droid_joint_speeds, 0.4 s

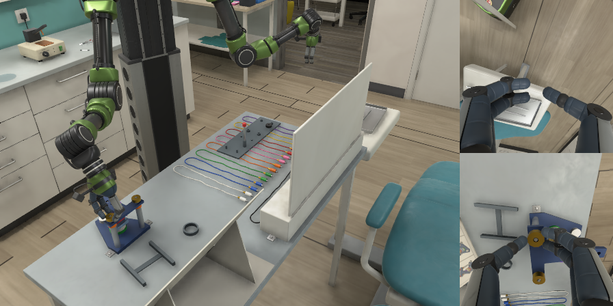R joints 31 26 76 31 -78 126, 612 -470 138, -1 -1 -100, -92 -39 1, 22, tips 0 -23 143, 12 16 145, -12 17 145. L joints 74 13 102 -30 -89 -134, 162 709 181, 0 0 -100, -60 80 -1, 17, tips 0 18 130, 12 -17 131, -12 -16 130. Torso joints 756. Base. Camera 1532 -634 909, -71 44 -55, 55 84 -3

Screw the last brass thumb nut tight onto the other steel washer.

[0.02, 0.44, -0.74, 0.17, -0.97, -1.69, 1.00, 0.000, 0.049, -0.019, 0.000, -0.038, -0.014, 0.000, -0.041, -0.017, 0.00, 0.00, 0.00, 0.00, 0.00, 0.00, 0.86, 0.000, 0.000, 0.000, 0.000, 0.000, 0.000, 0.000, 0.000, 0.000, 0.000, 0.000, 0.000, 0.000]
